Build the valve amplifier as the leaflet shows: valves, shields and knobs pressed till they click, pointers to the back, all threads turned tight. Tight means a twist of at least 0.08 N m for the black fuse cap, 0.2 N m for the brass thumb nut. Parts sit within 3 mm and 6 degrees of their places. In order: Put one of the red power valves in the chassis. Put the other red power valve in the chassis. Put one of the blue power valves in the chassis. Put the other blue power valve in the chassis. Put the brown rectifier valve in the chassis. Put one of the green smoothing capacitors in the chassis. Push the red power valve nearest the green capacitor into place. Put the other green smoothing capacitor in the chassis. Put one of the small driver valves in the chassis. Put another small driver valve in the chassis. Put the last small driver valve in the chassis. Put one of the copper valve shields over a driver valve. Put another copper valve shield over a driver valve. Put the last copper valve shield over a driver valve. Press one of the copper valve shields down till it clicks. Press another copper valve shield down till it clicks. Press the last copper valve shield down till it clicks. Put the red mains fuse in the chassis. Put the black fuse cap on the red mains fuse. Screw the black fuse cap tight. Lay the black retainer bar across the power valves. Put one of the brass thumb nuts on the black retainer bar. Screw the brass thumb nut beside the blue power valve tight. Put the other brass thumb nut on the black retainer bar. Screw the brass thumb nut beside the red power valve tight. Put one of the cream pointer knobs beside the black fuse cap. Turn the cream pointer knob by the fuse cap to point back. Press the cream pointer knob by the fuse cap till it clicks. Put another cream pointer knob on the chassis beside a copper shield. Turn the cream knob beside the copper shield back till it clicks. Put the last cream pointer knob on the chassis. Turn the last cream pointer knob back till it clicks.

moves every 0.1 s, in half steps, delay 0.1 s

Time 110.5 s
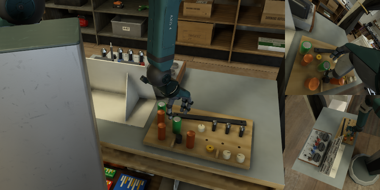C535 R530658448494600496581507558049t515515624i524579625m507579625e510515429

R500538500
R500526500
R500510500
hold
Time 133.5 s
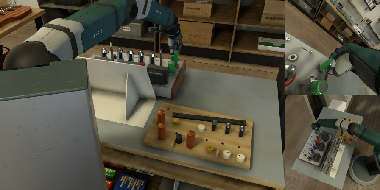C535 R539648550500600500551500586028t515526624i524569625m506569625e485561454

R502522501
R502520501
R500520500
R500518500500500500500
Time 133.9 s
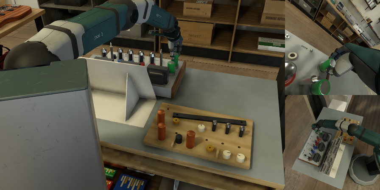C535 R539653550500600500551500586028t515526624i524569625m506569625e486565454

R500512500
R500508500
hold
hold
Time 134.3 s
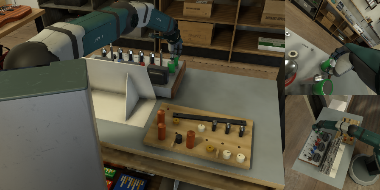C535 R539655550500600500551500586028t515526624i524569625m506569625e486568454

Rt501509498i500496499m500496498
Rt500503500i500499500m500499500
Rt500499500i500501500m500501500
Rt500497500i500503500m500503500
Rt500495500i500505500m500505500
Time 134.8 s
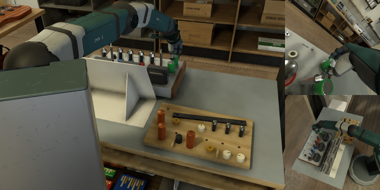C535 R539655550500600500551500586031t515524624i524570625m506570625e486568454

Rt500493500i500506500m500506500
Rt500495500m500504501
hold
hold
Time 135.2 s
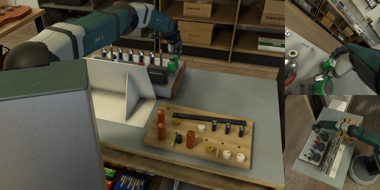C535 R539656550500600500551500586044t515518624i524576625m506576625e486568454

hold
R500484500
R501466498t500505500i500495500m500495500
R503452484500502500500
R508450464500504500500t500501500i500501500m500499500
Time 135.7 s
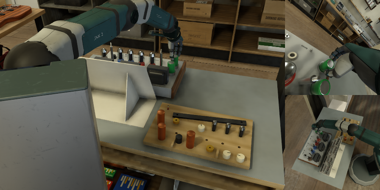C535 R539651550500600500552500586039t515520624i524574625m506574625e486565454

R517456435500508500500t501504500i500499500m500498499
R524472410497510501500t500499500i500501500m500499500
R528484396497512501500t501504500i500497500m500497500
R530492393500514500500t501508498i499495499m500495499
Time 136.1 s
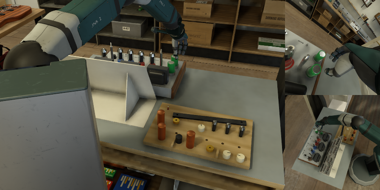C535 R543643535500600500557500582035t515522624i524573625m506571625e488544449

R531500391500514500500t501512498i499493499m500494498
R531504391497514501500t500497500i500500501m500502500
R531504391497516501500t499493502
R531506391499516502500
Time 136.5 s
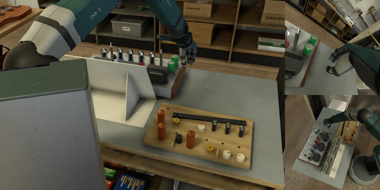C535 R549643512500600501565499576027t516527623i523569625m506569624e491531440

R531508391498516499500i500501500
R531510391498516499500t500499500
R531510391499518502500
R533510392499520502500
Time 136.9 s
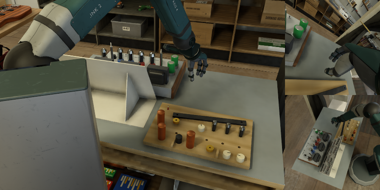C535 R555645489501600501574499567034t515522625i524571626m506571625e495524431

R531512391499518502500
R532514389498518499500
R531518391498520499500
R531520395500520500500
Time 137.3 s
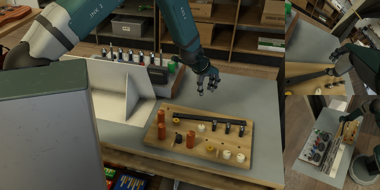C535 R561648466500600500583499556034t515522624i524571626m506571625e500520422

R529526405500518500500
R521534422500514500500
R513538453499508502500
R507534481
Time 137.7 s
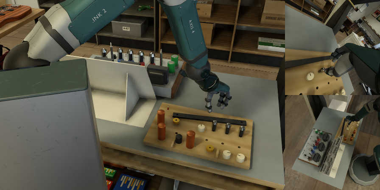C535 R566654449500600500589500545034t515522624i524571626m506571625e506522415

R503524495500500500500
hold
R501502498
R501500498500500500500
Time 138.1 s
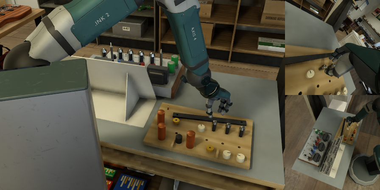C535 R566658448500600500589500545034t515522624i524571626m506571625e508526414

hold
R500500500
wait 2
R499520502
R497540501
R498552499
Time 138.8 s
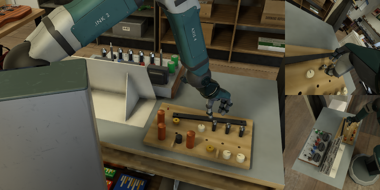C535 R566659448500600500589500545034t515522624i524571626m506571625e509527415

R498552499
R500536500
R500518500
hold
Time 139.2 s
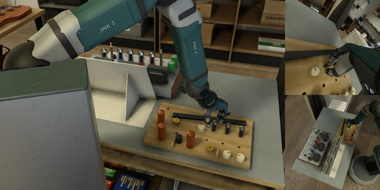C535 R566669448500600500589500545034t515522624i524571626m506571625e512535416

hold
Rt500506500i500493500m500495501
Rt500502500i500498500m500499501
Rt500506499i500496499m500498499
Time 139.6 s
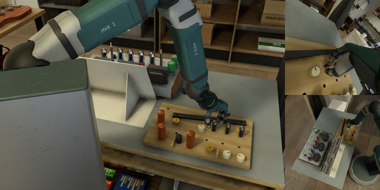C535 R566670448500600500589500545032t515523624i524569626m506570625e513536416

Rt500505500i500494500m500494500
Rt500504500i500495500m500495500
Rt500503500i500495500m500495500
Rt500504500i500497500m500495500
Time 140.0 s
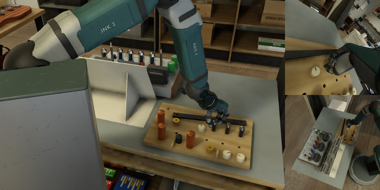C535 R566670448500600500589500545019t515530624i524563626m506564625e513536416

hold
Rt500501499i500498499m500500499
Rt500505498i499496498m500498498
Rt501509497i499495498m500497498
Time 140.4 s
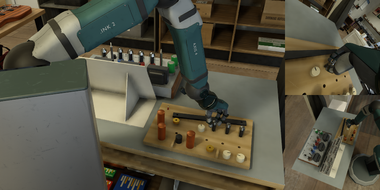C535 R566670448500600500589500545016t515530624i524561625m506562625e513536416

hold
Rt501509498m500496499
hold
hold
hold
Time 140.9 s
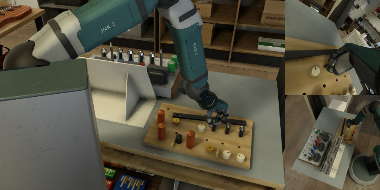C535 R566670448500600500589500545014t515532624i524560625m507561625e513536416

R499488502
R495478506500498500500
R481470526500492500500
R466464548500488500500
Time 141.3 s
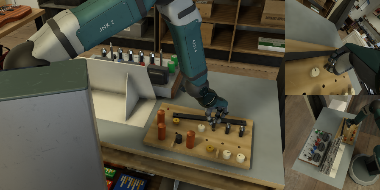C535 R565667449500600500589500546014t515532624i524560625m507561625e512534416

R451460568500484500500
R443458579500480500500
R441458585500480500500
R440458587500480500500
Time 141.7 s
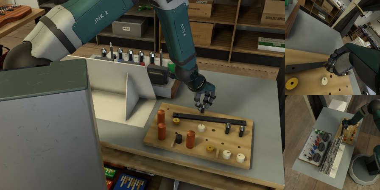C535 R555658463501600500582500557014t515532624i524560625m507561625e505527422

R439460589499480502500
R439460589500478500500
R437460588500480500500
R437460588500480500500
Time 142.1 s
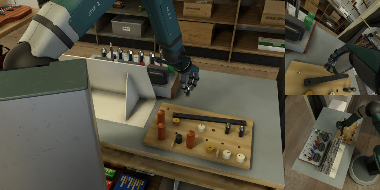C535 R543650481501600500572500569014t515532624i524560625m507561625e495521429

R439460589500480500500
R437462588500480500500
R436460589502482501500
R434460589501482503500
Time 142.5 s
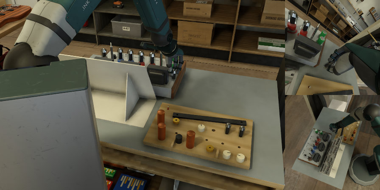C535 R530641499501600500561500579014t515532624i524560625m507561625e485517434

R437462588500482500500
R437464588500482500500
R437466588500482500500
R436466589500482500500
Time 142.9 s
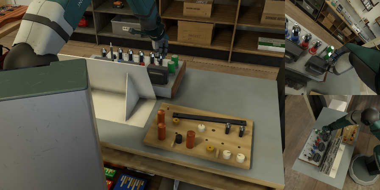C535 R518633518500600500550500587014t515532624i524560625m507561625e477516439

R434470589502484501500
R434474590502484501500
R436478589500484500500
R436482589500484500500
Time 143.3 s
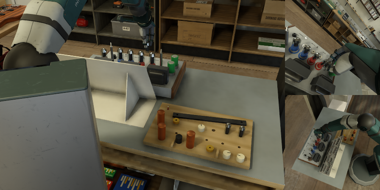C535 R504627537500600500539500592014t515532624i524560625m507561625e470518445

R434490590502486501500
R434502590502486501500
R437520588502486501500
R442540581502488501500
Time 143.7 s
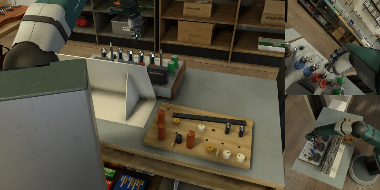C535 R491626556500600499529501596014t515532624i524560625m507561625e465528453

R453566562502492501500
R470584541502494501500
R486576520
R496556505
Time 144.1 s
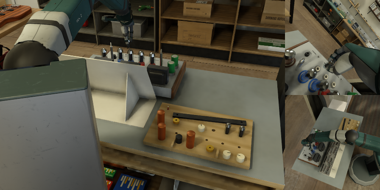C535 R483638567500600499524501597014t515532624i524560625m507561625e461547461

R500528500
R500512500
hold
hold
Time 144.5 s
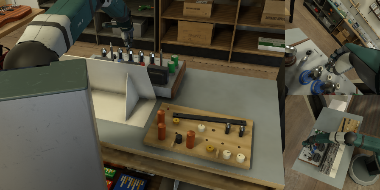C535 R482646568500600500523500597014t515532624i524560625m507561625e461553463

R501500498
hold
hold
hold
R502514501
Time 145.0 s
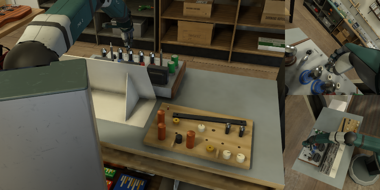C535 R482646568500600500523500597014t515532624i524560625m507561625e461553463

R504528502
R502536501500500500500
R502534501
R500530500
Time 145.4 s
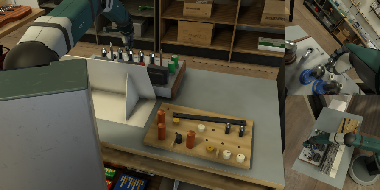C535 R483652568500600500523500597014t515532624i524560625m507561625e461557463

R500520500
R500512500
hold
hold
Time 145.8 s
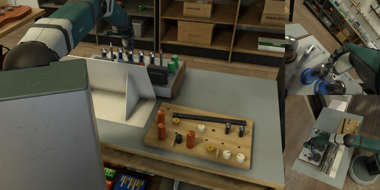C535 R483655568500600500523500597014t515532624i524560625m507561625e462561464

hold
R500516500t503517494i499491497m499492496
R500524500t504528488i498486495m499487493
R499530497t505532486i497484494m499485493
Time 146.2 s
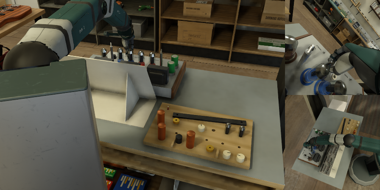C535 R483656568500600501523499597013t515533623i524560625m506561624e462562464

R499532497t504531486i497483494m499485493
R499532497
hold
hold
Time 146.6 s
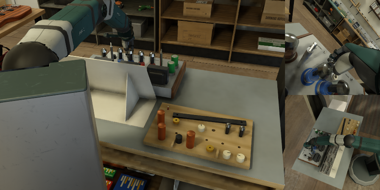C535 R483657568500600501523499597011t516534623i526559625m505560624e462564464

R501518498
R501510498t503529487i495486494m500486494
R501504498
R501498498t503527488i496486494m500487494
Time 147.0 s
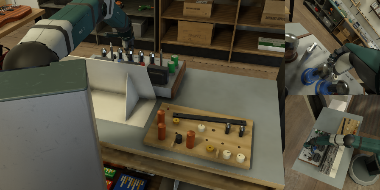C535 R483657568500600500523500597011t515534623i525559625m505560624e461563464

R501498498t503526489
Rm500487494
Rt503525490i496486495
Ri496487495
Rt502519493i497490496m500490496
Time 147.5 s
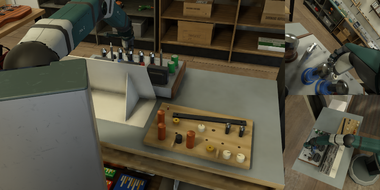C535 R483657568500600500523500597012t515534623i524560625m505561625e462562464

Rt501507498i500496499m500497499
Rt500499500i501500500m500501500
Rt500497500i501503500m500503500
Rt500495500i500504500m500505500
Rt500494500i499506499m500506500
Rm501504500
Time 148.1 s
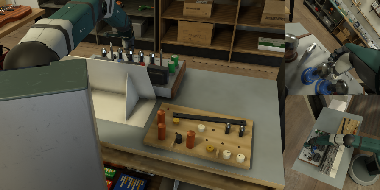C535 R483657568500600500523500597018t515530623i525563626m505564625e462562464

Rt500498501i499503500m501501500
hold
hold
R500482500
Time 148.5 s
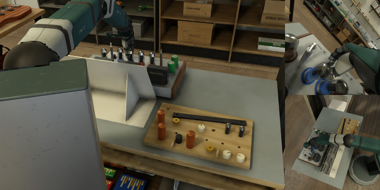C535 R483657568500600500523500597027t515526624i524568625m506568625e462562464

R500462500t500496500i500503500m500504500
R505434494
R511414485500502500500i500503500
R527410466500506500500
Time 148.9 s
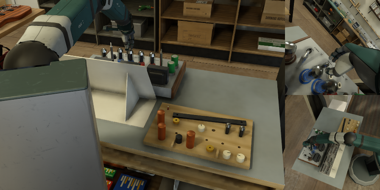C535 R484646567500600500524500597033t515523624i524570625m506571625e462555463

R541422444500508500500
R553442428498510499500
R562460419497512501500
R566478414497514501500
